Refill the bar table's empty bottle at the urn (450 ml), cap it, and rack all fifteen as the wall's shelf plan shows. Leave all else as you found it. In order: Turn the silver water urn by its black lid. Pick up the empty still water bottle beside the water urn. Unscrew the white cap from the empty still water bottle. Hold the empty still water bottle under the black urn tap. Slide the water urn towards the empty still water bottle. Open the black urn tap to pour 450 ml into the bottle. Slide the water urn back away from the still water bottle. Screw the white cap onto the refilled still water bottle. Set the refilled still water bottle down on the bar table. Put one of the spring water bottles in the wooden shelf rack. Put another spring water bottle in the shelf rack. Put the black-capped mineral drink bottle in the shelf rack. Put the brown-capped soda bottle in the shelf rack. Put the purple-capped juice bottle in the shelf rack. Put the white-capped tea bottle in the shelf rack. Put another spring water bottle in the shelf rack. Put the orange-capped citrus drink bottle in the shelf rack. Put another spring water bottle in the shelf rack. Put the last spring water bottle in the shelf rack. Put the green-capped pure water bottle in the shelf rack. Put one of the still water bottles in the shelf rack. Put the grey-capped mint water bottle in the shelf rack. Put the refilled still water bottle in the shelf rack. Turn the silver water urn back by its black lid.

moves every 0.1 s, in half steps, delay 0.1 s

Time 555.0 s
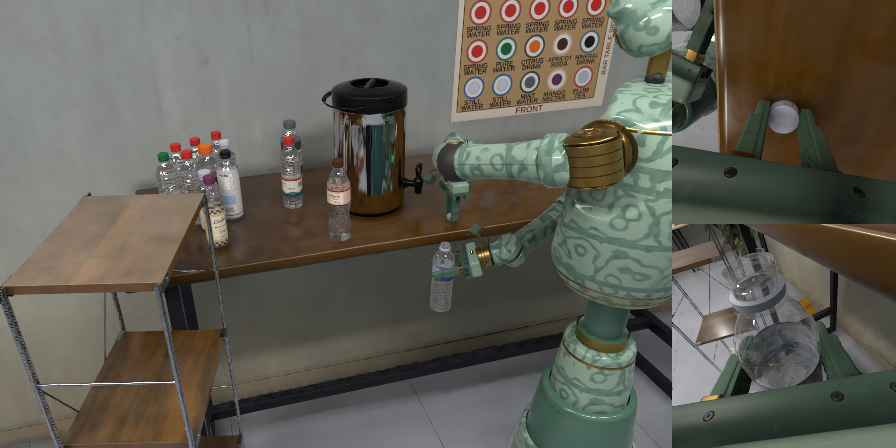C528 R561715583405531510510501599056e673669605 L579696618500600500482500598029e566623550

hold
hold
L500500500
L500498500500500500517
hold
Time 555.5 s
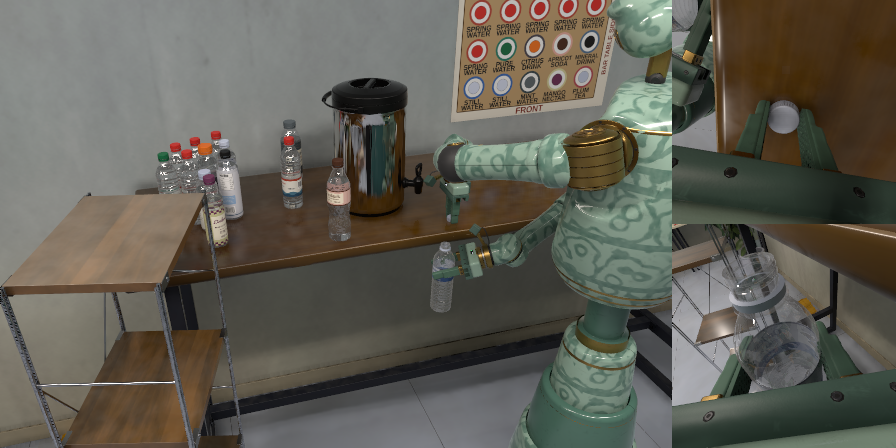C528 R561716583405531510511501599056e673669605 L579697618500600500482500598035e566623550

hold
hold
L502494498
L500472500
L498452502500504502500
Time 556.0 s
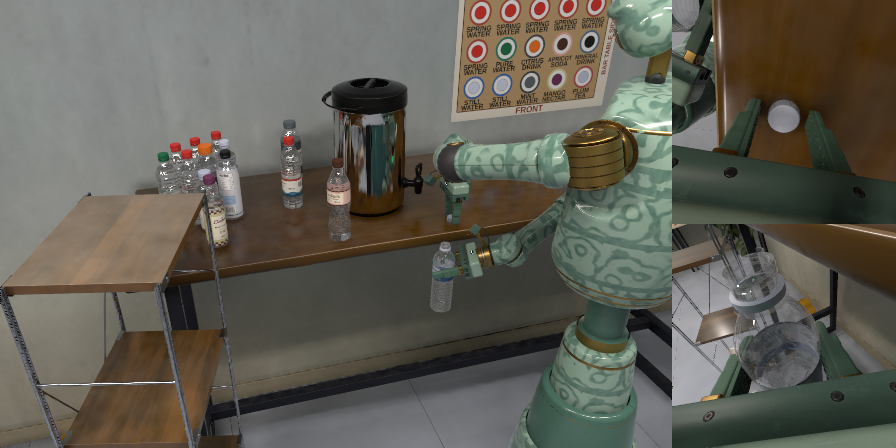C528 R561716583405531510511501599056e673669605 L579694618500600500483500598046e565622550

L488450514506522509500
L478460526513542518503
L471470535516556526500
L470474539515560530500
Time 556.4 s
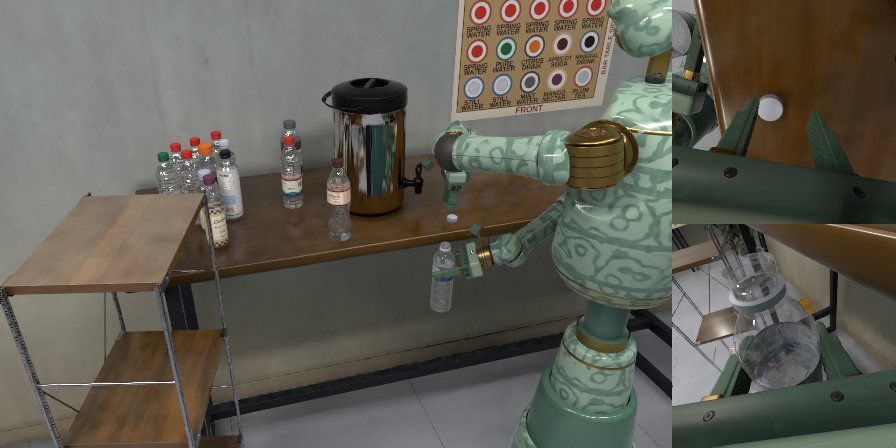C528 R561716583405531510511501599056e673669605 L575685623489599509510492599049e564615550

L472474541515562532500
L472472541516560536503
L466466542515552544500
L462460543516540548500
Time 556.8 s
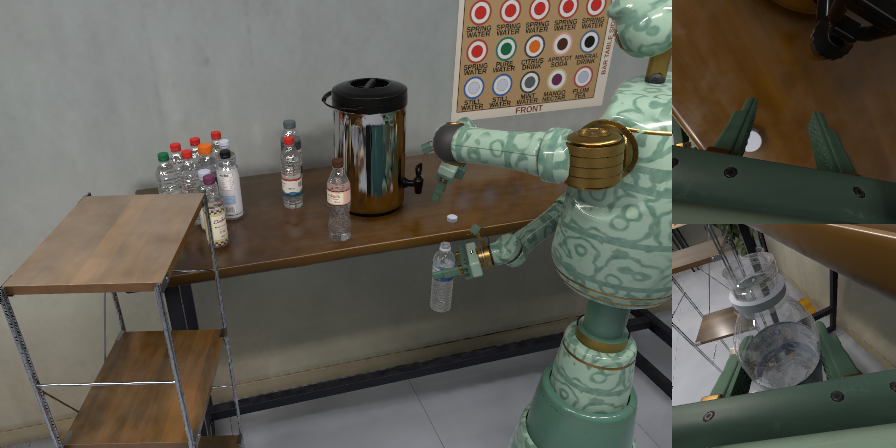C528 R561716583405531510511501599056e673669605 L568679632470591528553491584052e563609551

L466462538515528544500
L472470529512516535500
L484482515507508519500
L497492505
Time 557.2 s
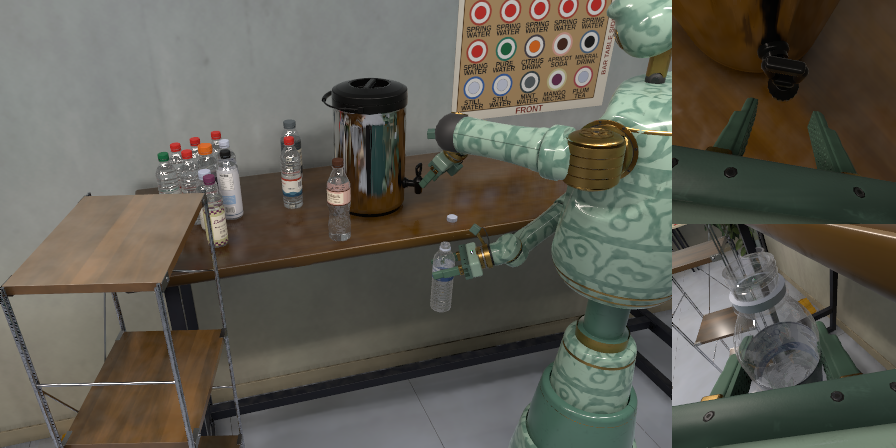C528 R561716583405531510511501599056e673669605 L562673638454579540566500575052e564605552

hold
hold
L491518506500500500495
L480538511500500500491
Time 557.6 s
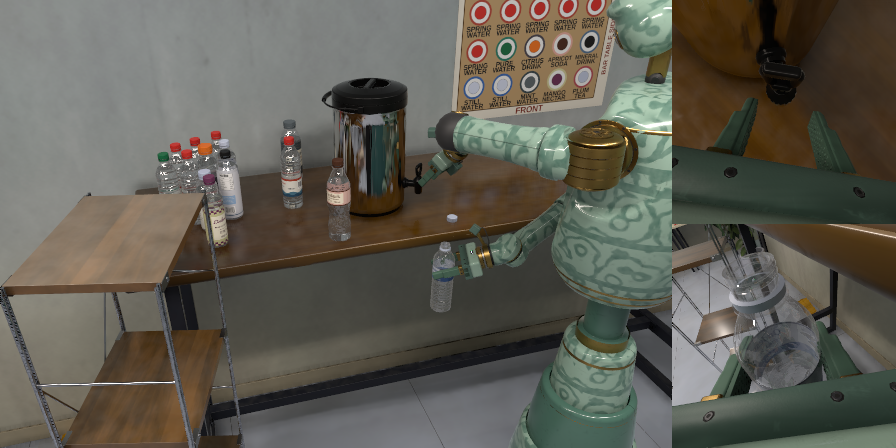C528 R561716583405531510511501599056e673669605 L562673639454579541566500575049e564605552

L474546516
L475544518500500500497
L479538520
L483532517
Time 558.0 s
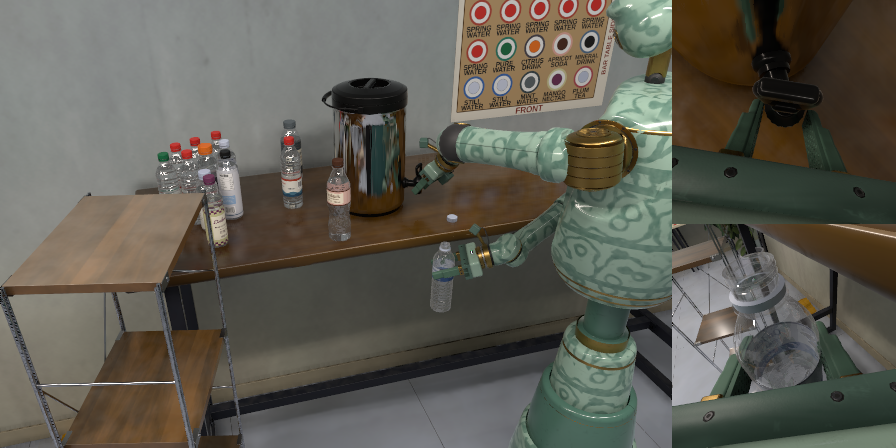C528 R561716583406531510511501599056e673669605 L557683642454579540566500575040e567613554

L489518508
hold
hold
L500500500502498502472
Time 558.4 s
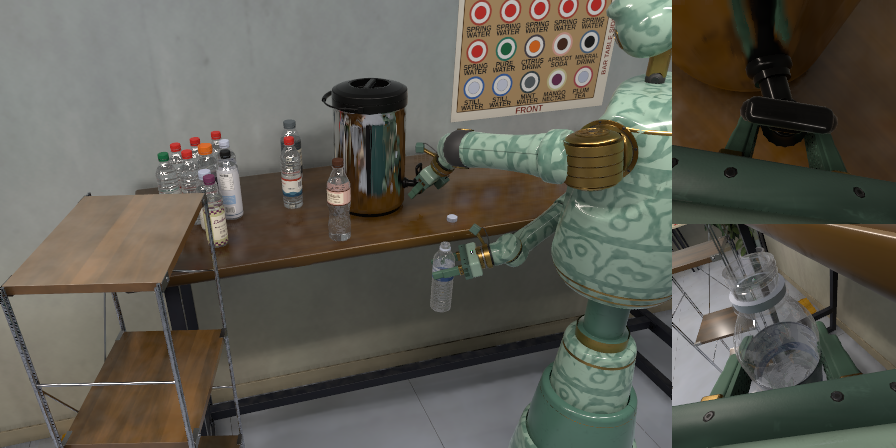C528 R561716583405531510511501599056e673669605 L555686644454579540566500575040e570616555

hold
L505500503500502500500
hold
L504500499
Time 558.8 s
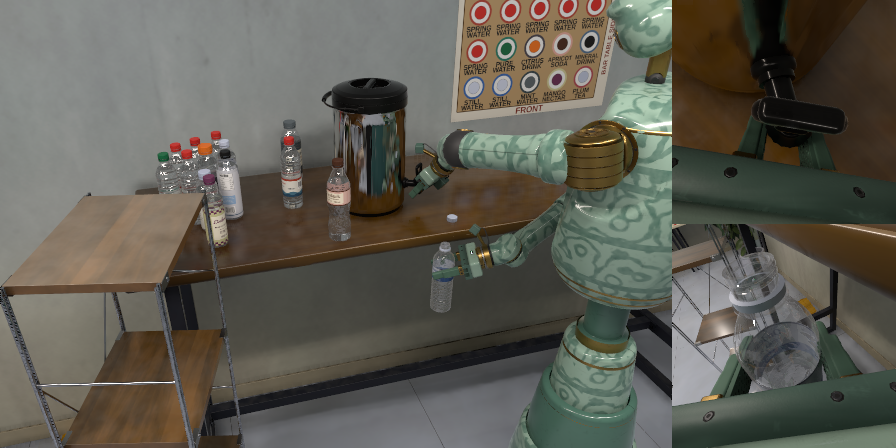C528 R561716583405531510511500599056e673669605 L554686644453578541565499576027e570617555

L505500493498506500500
L506500485498510500500
R502498498 L507500470498518500500
L511500454498524500500
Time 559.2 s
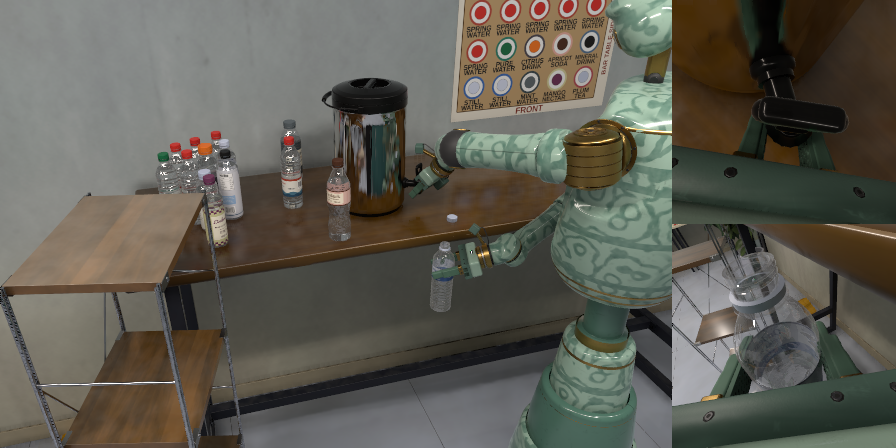C528 R561716584406531510511501599056e673669605 L555686643455578543568499573026e568616554

L511500441496526501500
L510500438496526503500
L510500438496526503500
L510500436496524503500e457478446
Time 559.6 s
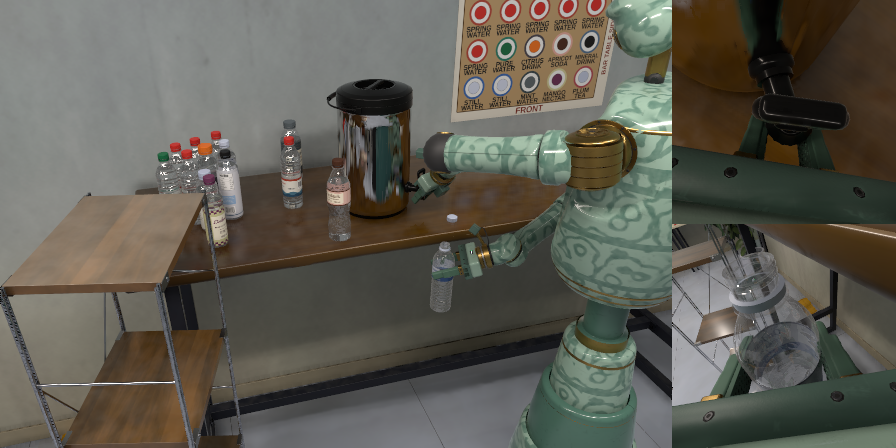C528 R561716583406531510511501599056e673669605 L556686633465578551581498558026e557614543

L511500433496524503500
L513500429496524503500
L514500425498526502500
L513500421498526502500
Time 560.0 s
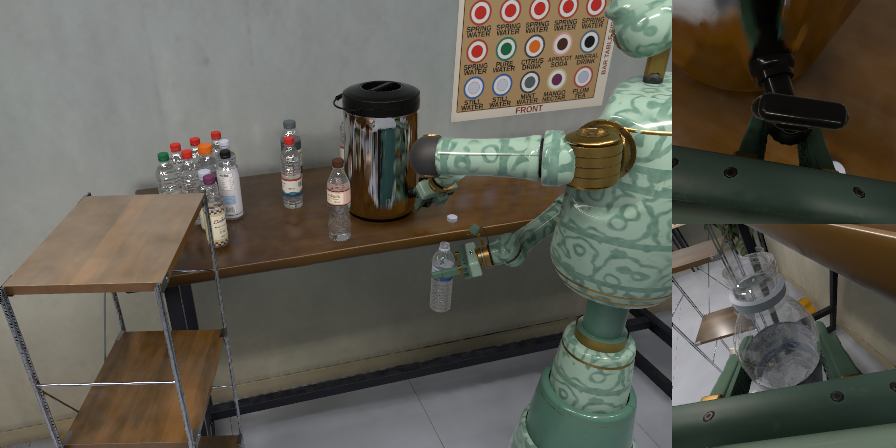C528 R561716584406531510511501599056e673669605 L557686620476578557591499541026e548611531

L514500415498526502500
L512500413498526502500e474482427
L512502411498524502500
L508502412498524502500
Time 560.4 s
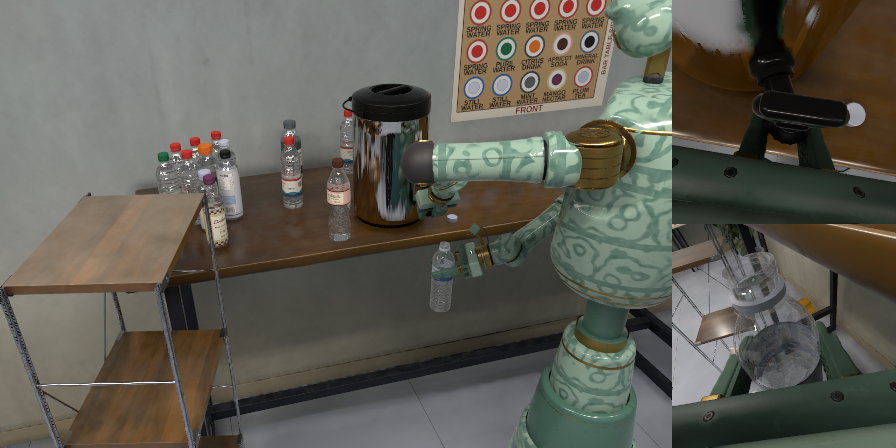C528 R561716584406531510511501599056e673669605 L559686603489578562598498519025e540608511

L506502414496522503500e487496419
L503502420498518502500e493510418
L503502433498514502500e498516429
L501502447499508504500e499508447
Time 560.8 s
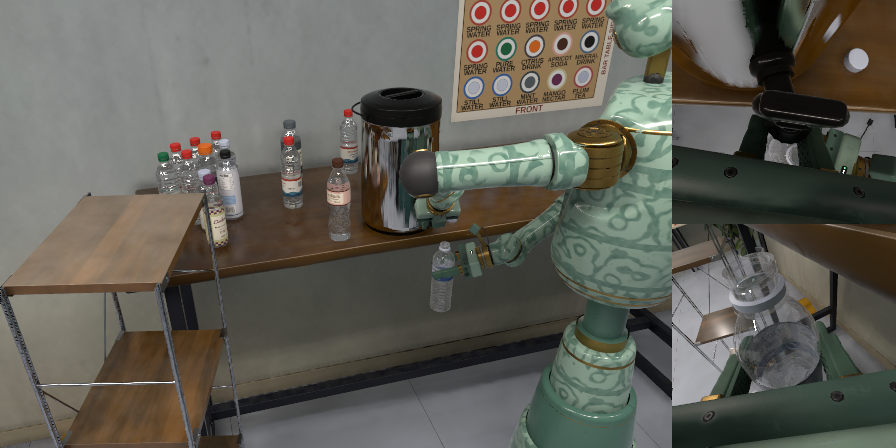C528 R561716584406531510511501599056e673669605 L559686590498578562600498506025e539607499

L502502465499504504500
hold
hold
hold
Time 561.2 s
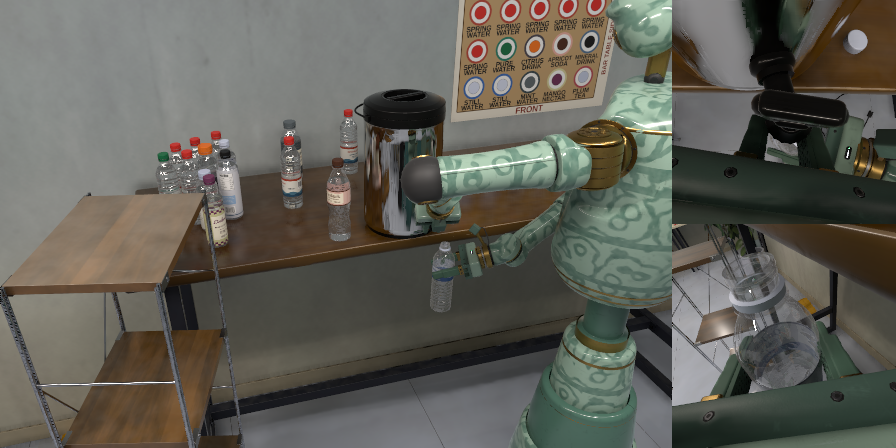C528 R561716583406531510511501599056e673669605 L559686586500579562600499502025e539608492

L501500494
L500500498500498502520
L500500500
hold
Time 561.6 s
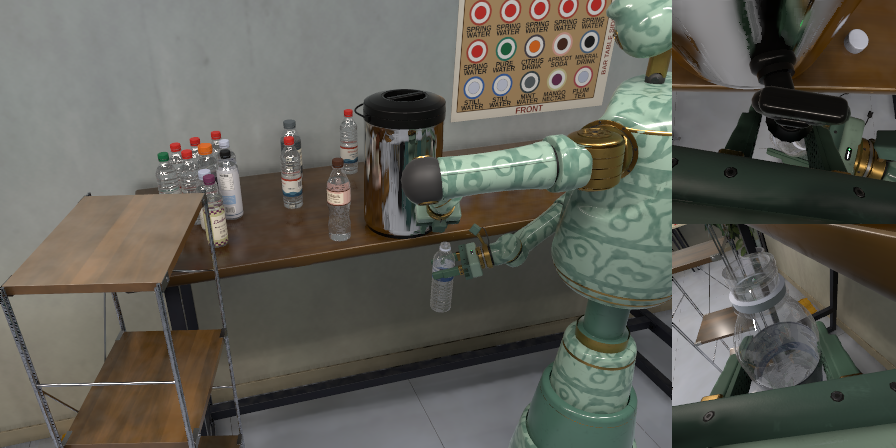C528 R561716583405531510510500599056e673669605 L559686586499578562600499503045e539608492

hold
L500498500
L499494496500502500500
L500488490500502498506
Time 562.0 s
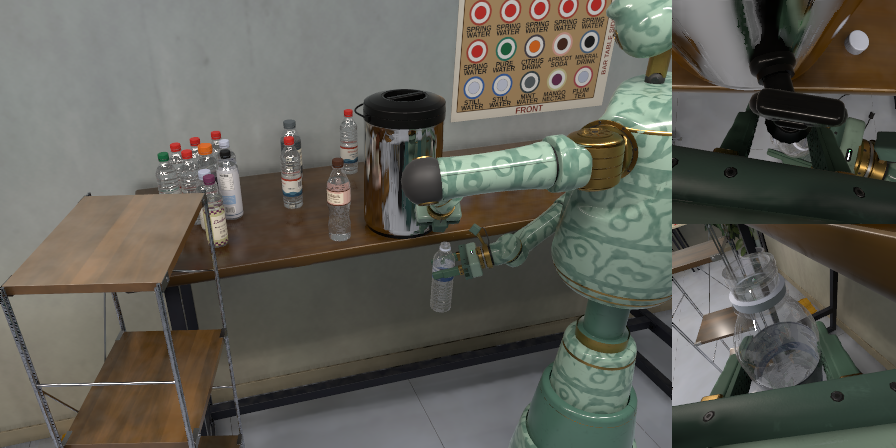C528 R561716583405531510511501599056e673669605 L559686586499578562600500502045e539608492

L502472477
R498498500 L500454464498500500497
R484490501 L496448454490500500500
R468484503 L494446452488500500497
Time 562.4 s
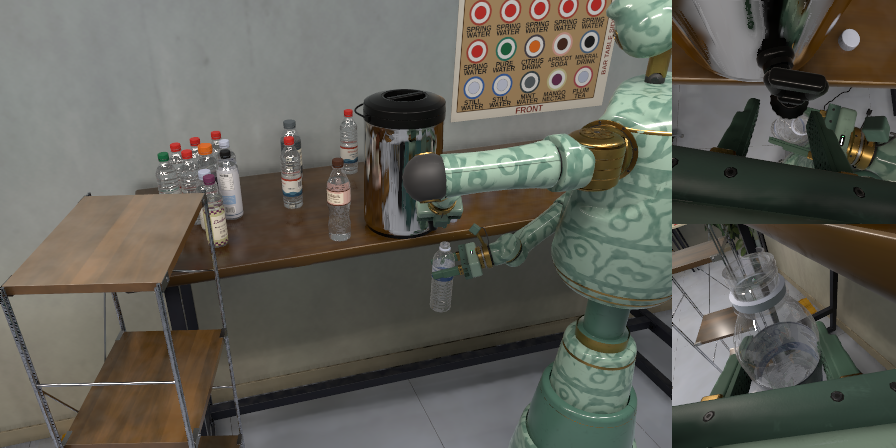C528 R560715583405531510511501599056e673669605 L559679580499579561600499502048e539604487

R463482506 L495428468500494500500
R466484504 L498410486516488501500
R480488501 L499416506523488502500
L499436518519494503500
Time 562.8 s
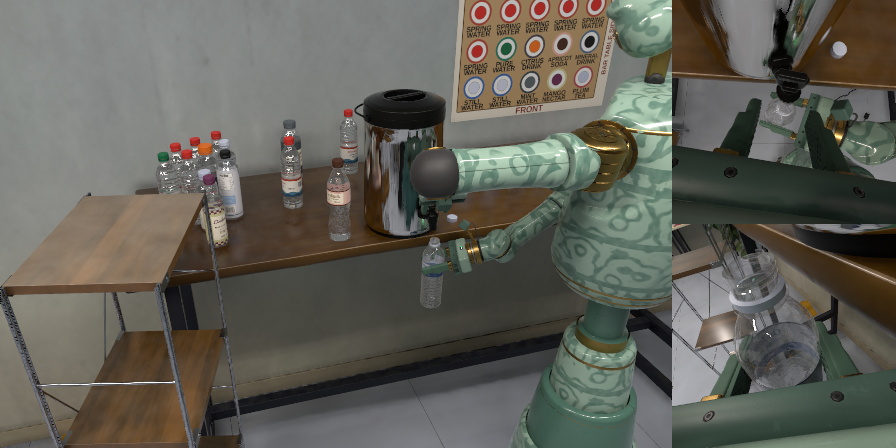C528 R553712584405531510510501599056e666666604 L558661575495575566600500509045e541597474

L499464518511498502500
hold
hold
hold
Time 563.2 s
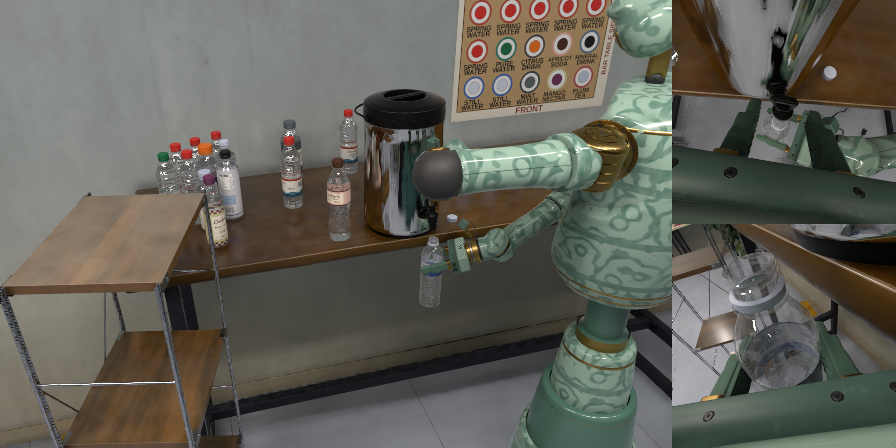C528 R553712584405531510511501599056e666666604 L558657578493572569600500509045e541597474

hold
hold
hold
hold
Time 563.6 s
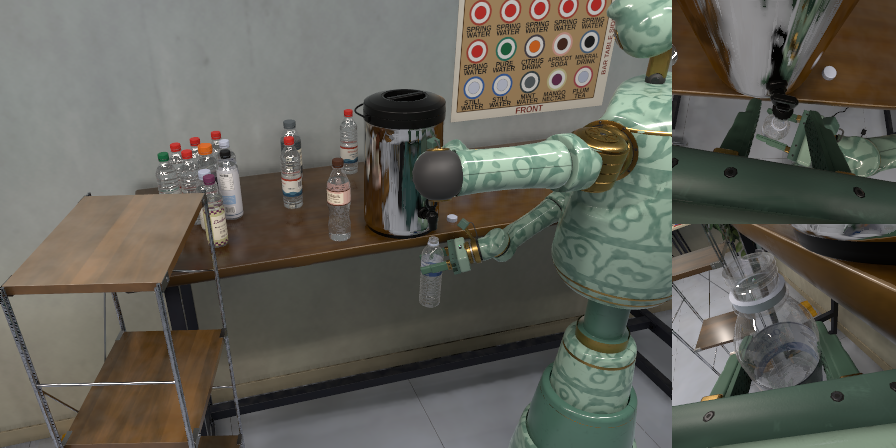C528 R553712584405531510511501599056e666666604 L558657577493572569600500509045e541597473

hold
R499482504 L500512514500502500497e493500519
R496468511 L501524528500504500496
R496476511 L500528535500506500500
L499526531500506500500
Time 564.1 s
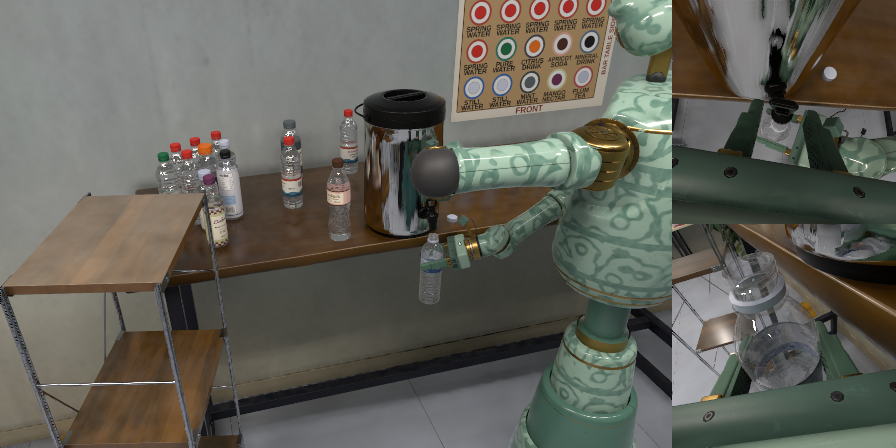C528 R552708585406531510511500599056e666664606 L558660581495572569600500507041e540598479

L499514516
L501502504
L502498500
L502498500500500500497
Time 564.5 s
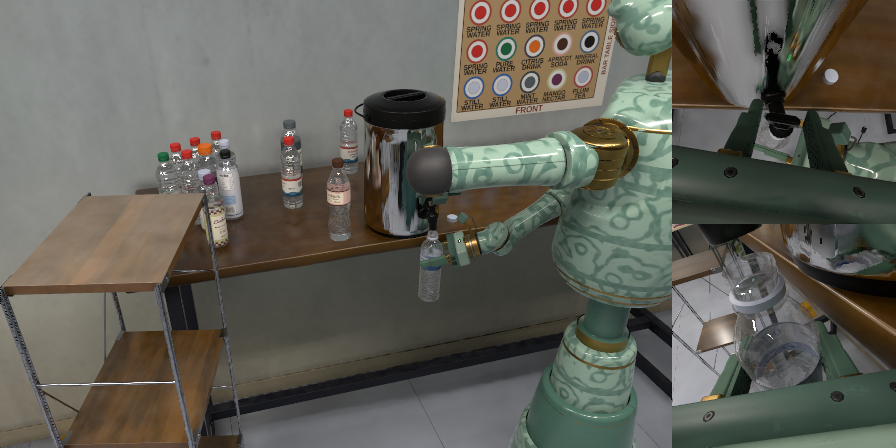C528 R552708585406531510511501599056e666665606 L558663584496572569600500505041e539599482

L500500500500500500496
hold
L500500500500500500497
hold
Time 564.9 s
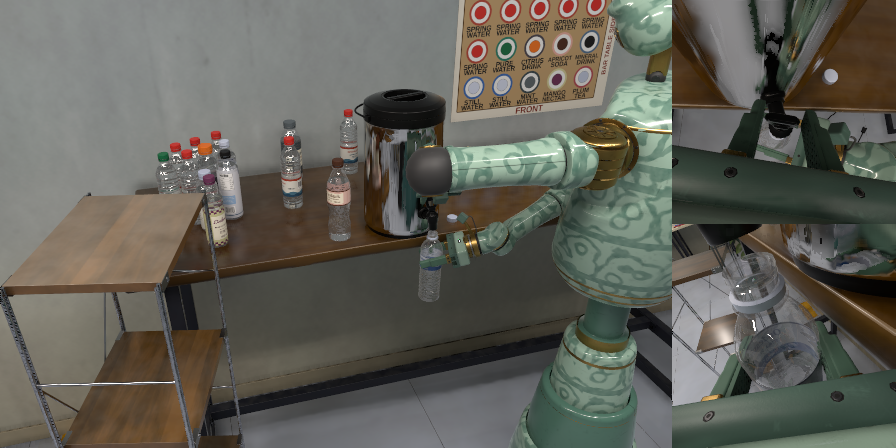C528 R552708585406531510511501599056e666665606 L558663584496572569600500505034e539599482

L502498500500500500497
hold
L502498500500500500497
hold
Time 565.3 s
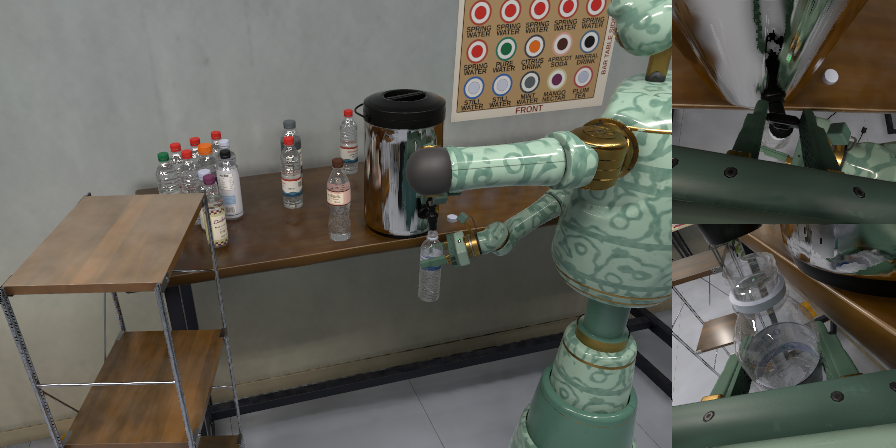C528 R552708585406531510511501599056e667665606 L558663584496572569600500505032e539599482

hold
L502498498500500500508
L502500489
L503504481
L504508475
L504512475500500500500
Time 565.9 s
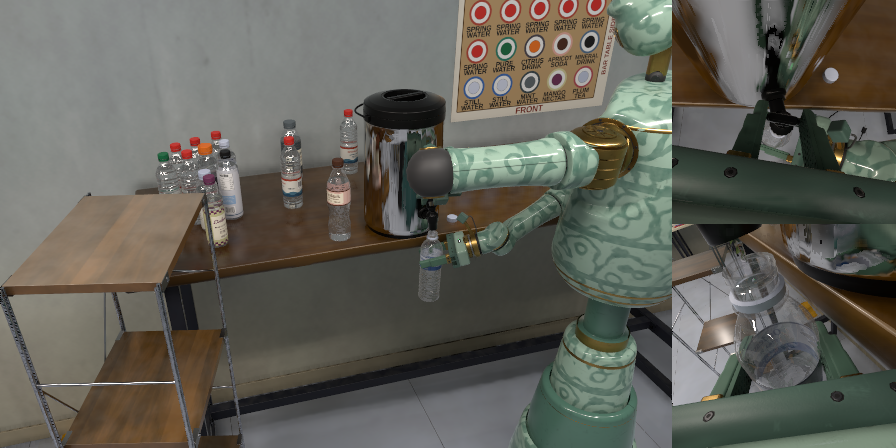C528 R552708585406531510511501599055e667665606 L558663582496572569600500505032e540599479

L504518477
L505520481
L506524485e501508496
L504524489e500506500
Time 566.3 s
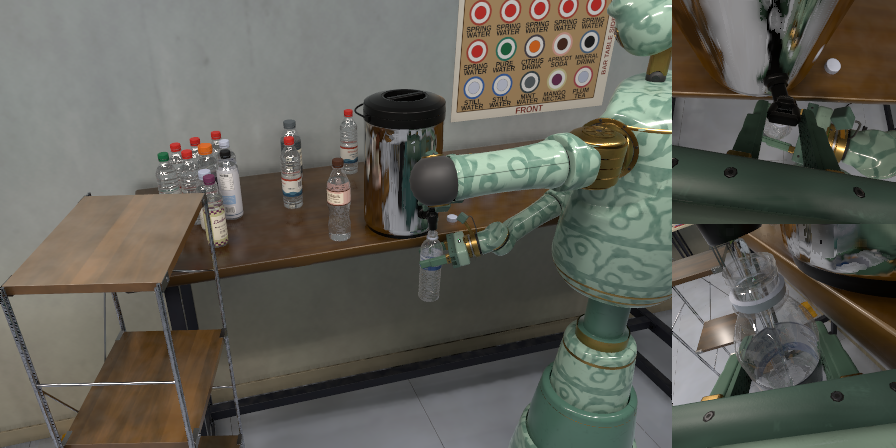C528 R552708585406531510511501599055e666665606 L558666579496571570600500505032e541601476

L505518493
hold
L502500500
hold
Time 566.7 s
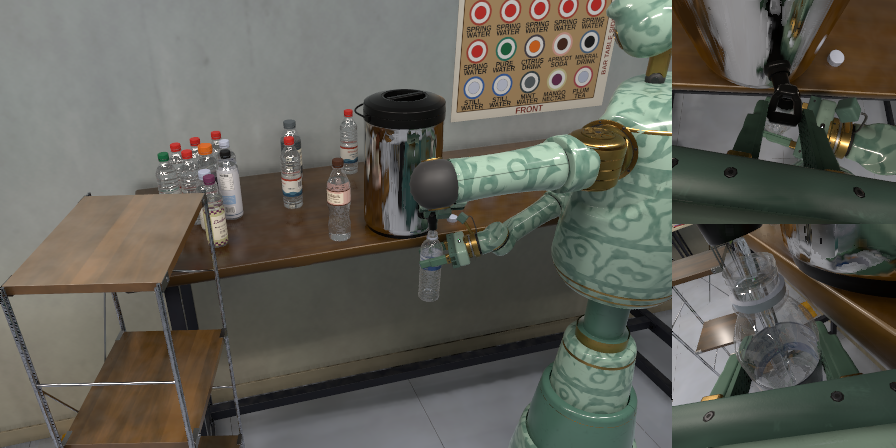C528 R552708585406531510511501599056e667665606 L559669577496572569600500505032e541602476

hold
hold
hold
hold
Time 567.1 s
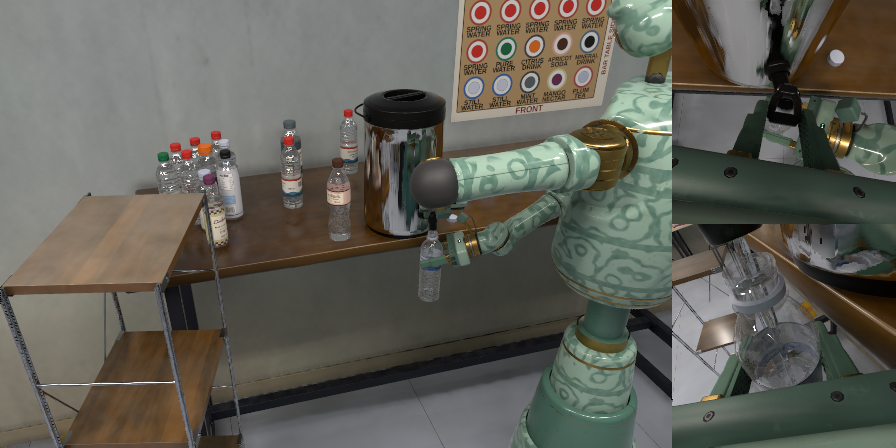C528 R552708585406531510511501599056e667665606 L559669577496572569600500505032e541602476

hold
hold
hold
hold
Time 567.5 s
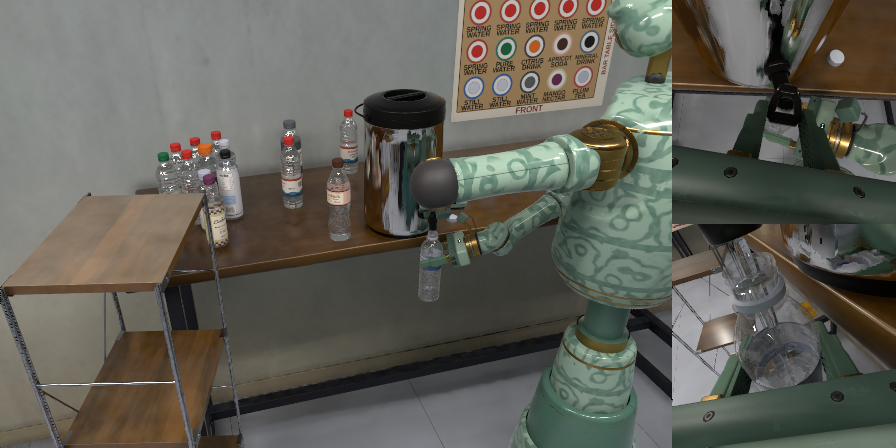C528 R552708585406531510511501599056e667665606 L559669577496572569600500505032e541602476

hold
hold
hold
hold
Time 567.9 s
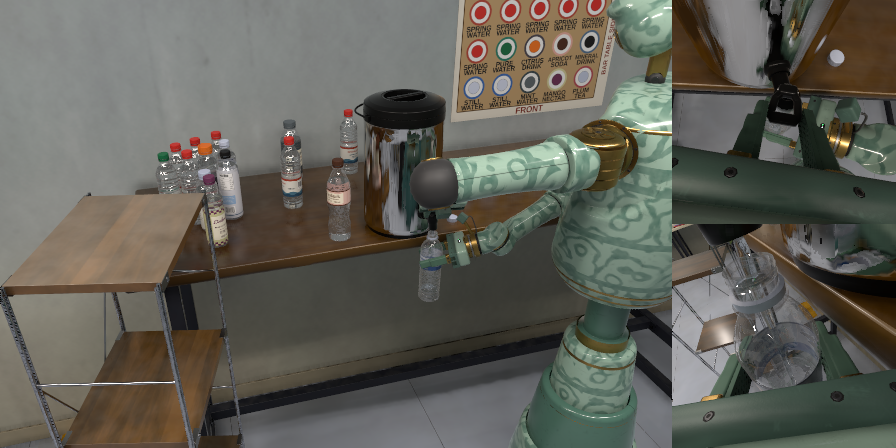C528 R552708585406531510511501599056e667665606 L559669577496572569600500505032e541602476

hold
hold
hold
hold
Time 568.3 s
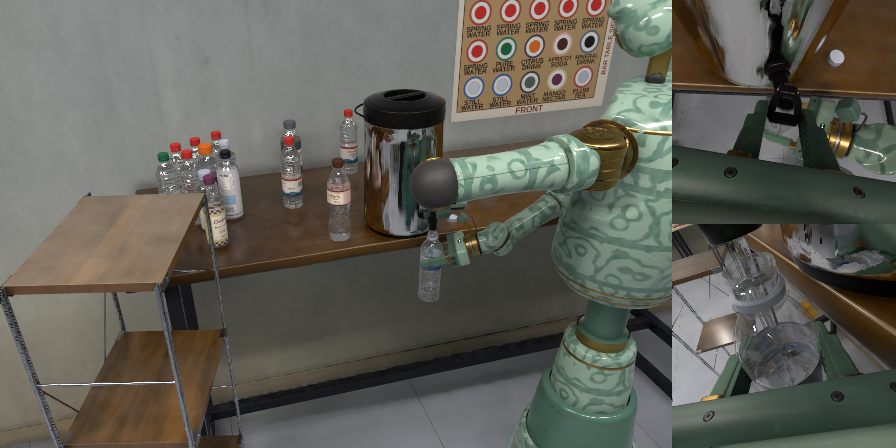C528 R552708585406531510511501599056e667665606 L559669577496572569600500505032e541602476

hold
hold
hold
hold
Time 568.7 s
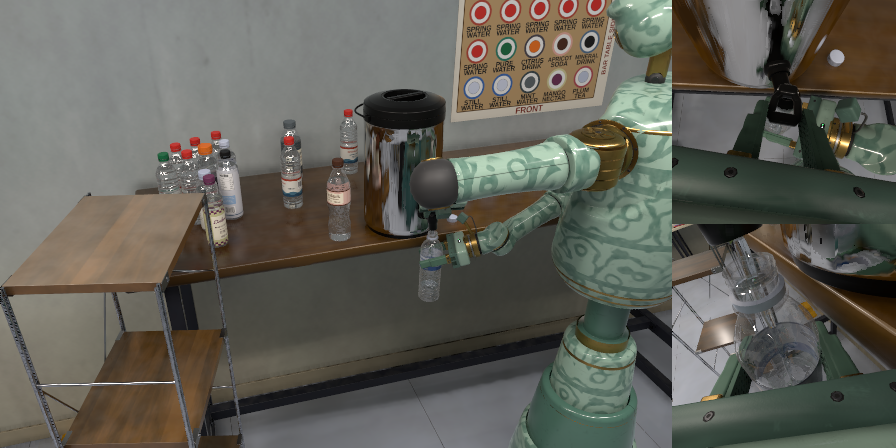C528 R552708585406531510511501599056e667665606 L559669577496572569600500505032e541602476

hold
hold
hold
hold
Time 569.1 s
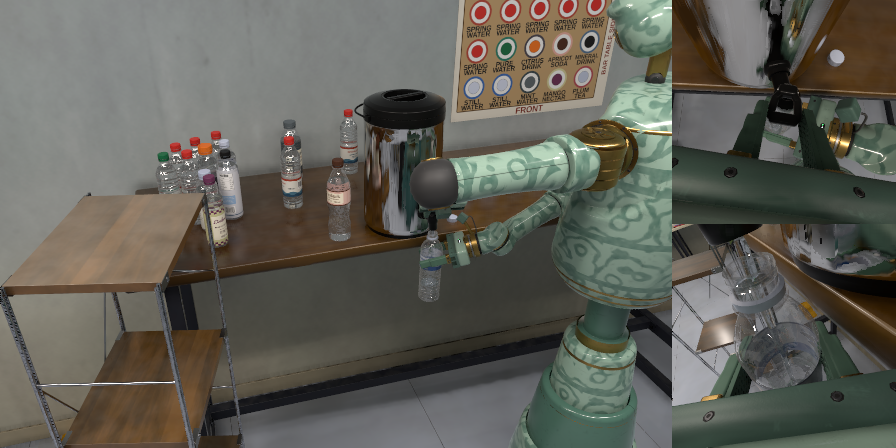C528 R552708585406531510511501599056e667665606 L559669577496572569600500505032e541602476

hold
hold
hold
hold
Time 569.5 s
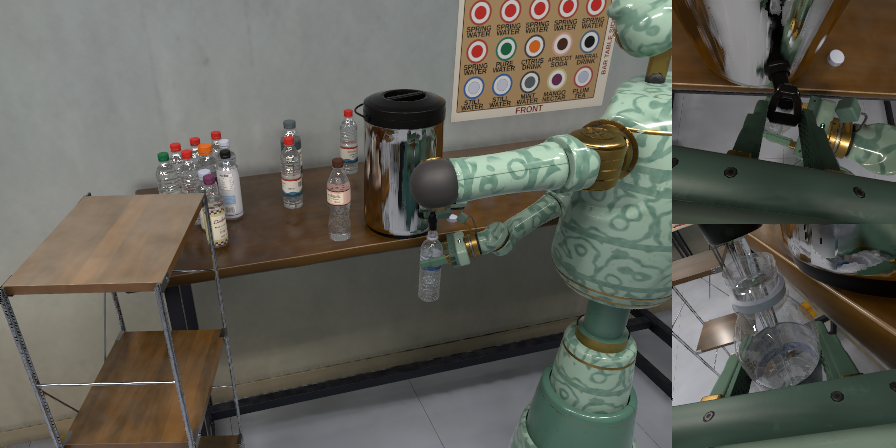C528 R552708585406531510511501599056e667665606 L559669577496572569600500505032e541602476

hold
hold
hold
hold
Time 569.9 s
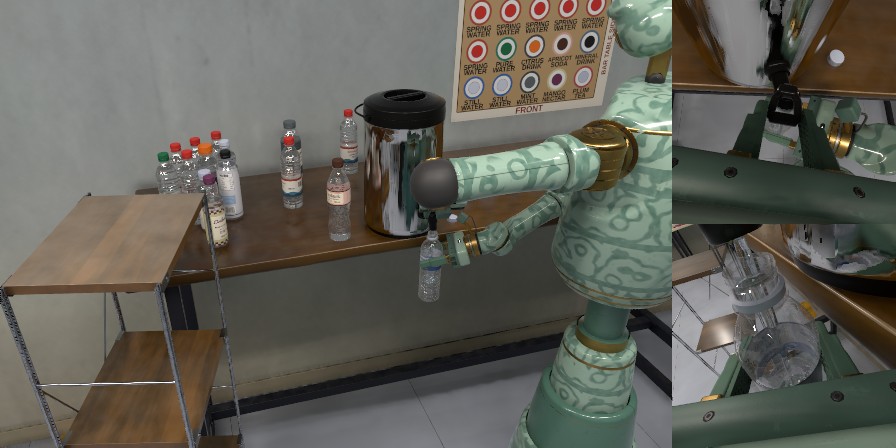C528 R552708585406531510511501599056e667665606 L559669577496572569600500505032e541602476

hold
hold
hold
hold
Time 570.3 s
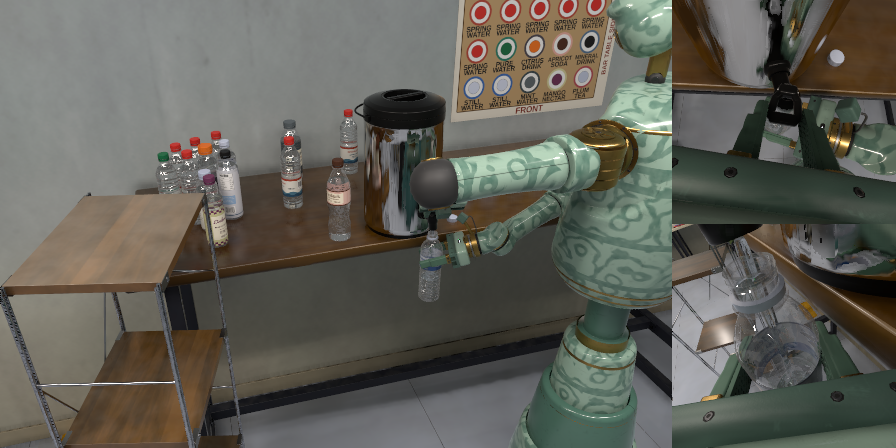C528 R552708585406531510511501599056e667665606 L559669577496572569600500505032e541602476

hold
hold
hold
hold
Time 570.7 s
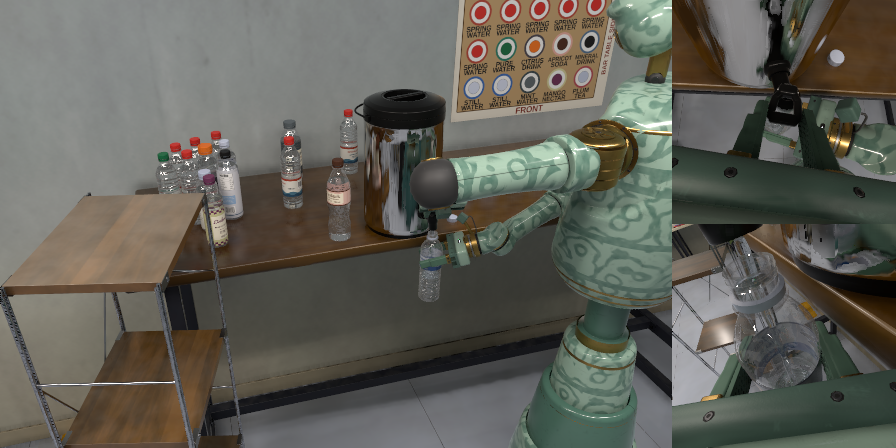C528 R552708585406531510511501599056e667665606 L559669577496572569600500505032e541602476

hold
hold
hold
hold
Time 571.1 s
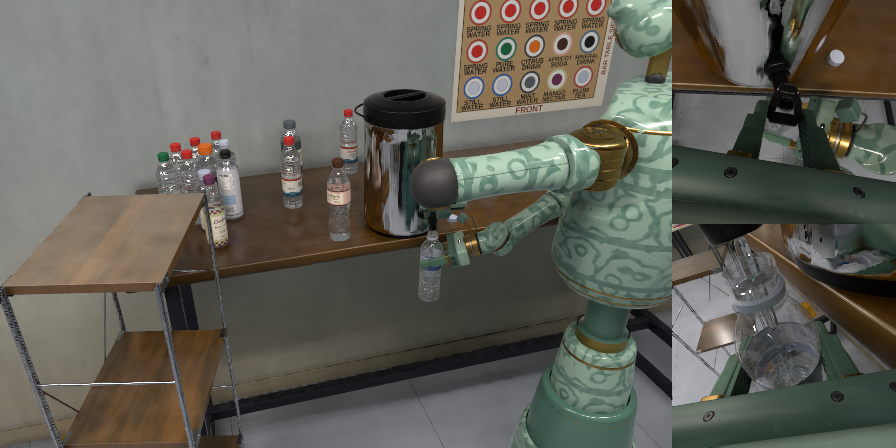C528 R552708585406531510511501599056e667665606 L559669577496572569600500505032e541602476

hold
hold
hold
hold
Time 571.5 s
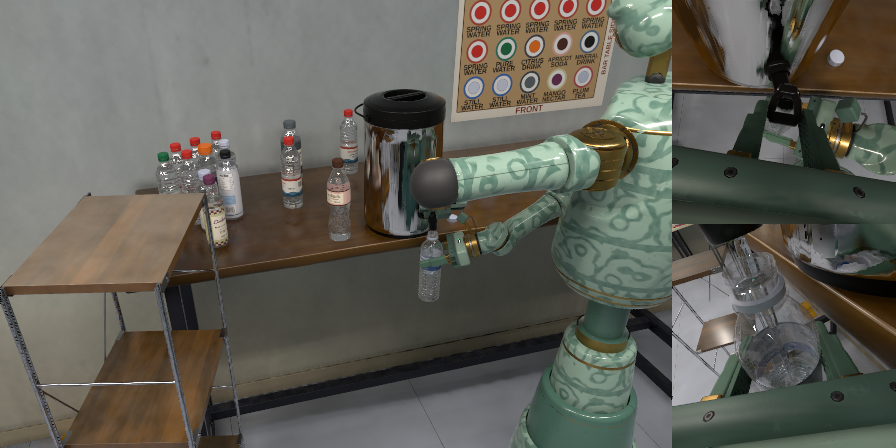C528 R552708585406531510511501599056e667665606 L559669577496572569600500505032e541602476

hold
hold
hold
hold
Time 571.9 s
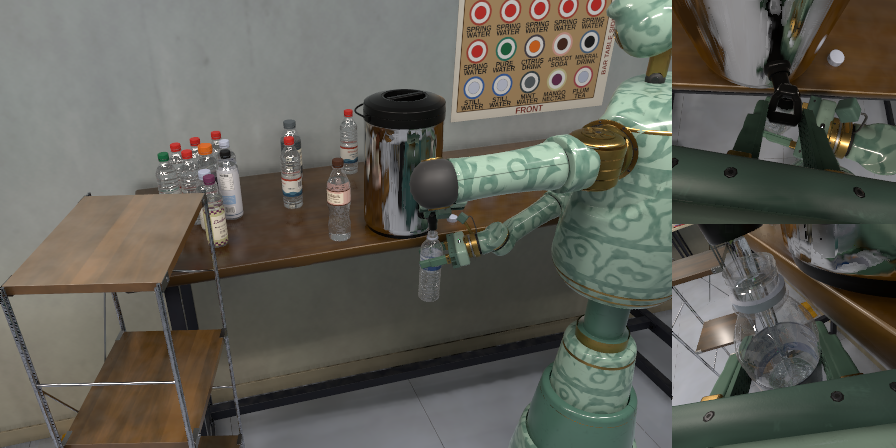C528 R552708585406531510511501599056e667665606 L559669577496572569600500505032e541602476

hold
hold
hold
hold
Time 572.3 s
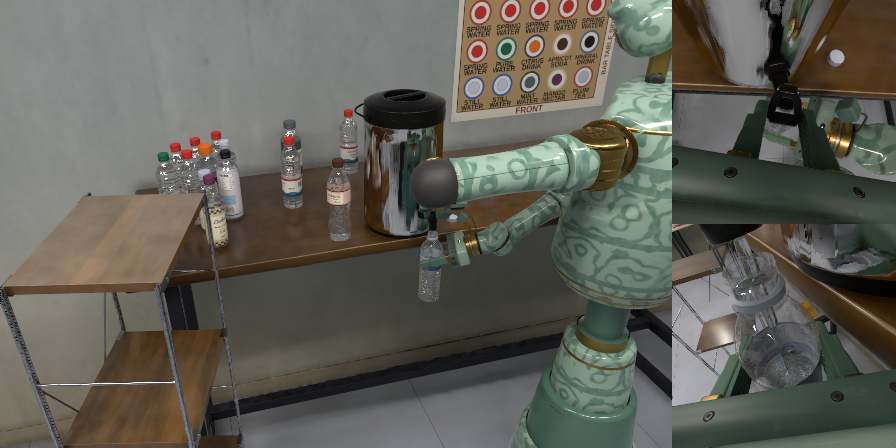C528 R552708585406531510511501599056e667665606 L559669577496572569600500505032e541602476

hold
hold
hold
hold
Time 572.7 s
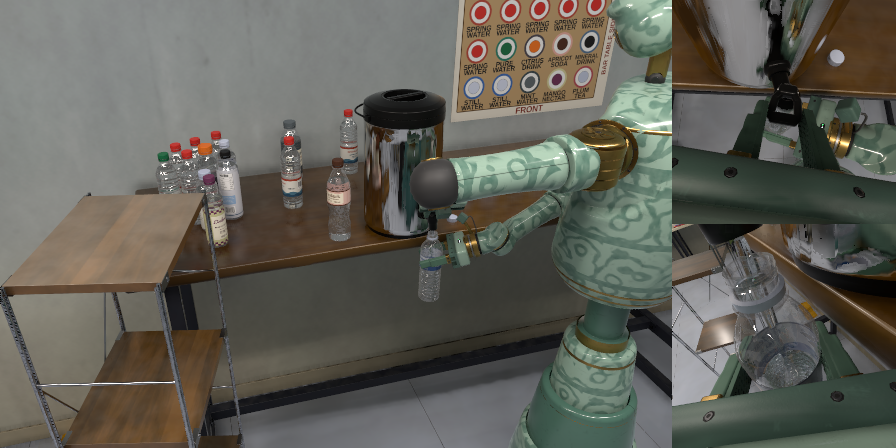C528 R552708585406531510511501599056e667665606 L559669577496572569600500505032e541602476

hold
hold
hold
hold
